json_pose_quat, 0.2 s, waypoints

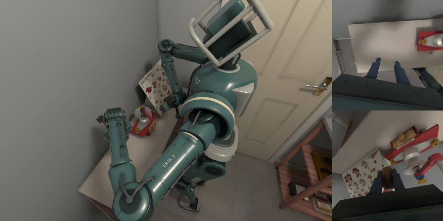R 321 -61 177, 58 -29 -76, 44 90 -1, 25. L 391 288 231, 16 -6 -99, -30 -96 1, 39. Base. Camera 44 593 839, 26 -67 -69, -93 -37 0
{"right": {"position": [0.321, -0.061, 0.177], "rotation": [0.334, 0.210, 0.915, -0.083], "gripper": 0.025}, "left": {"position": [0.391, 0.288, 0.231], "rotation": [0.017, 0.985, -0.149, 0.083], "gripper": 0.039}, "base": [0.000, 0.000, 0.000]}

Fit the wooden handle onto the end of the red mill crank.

{"right": {"position": [0.326, -0.043, 0.194], "rotation": [0.346, 0.132, 0.927, -0.057], "gripper": 0.016}}
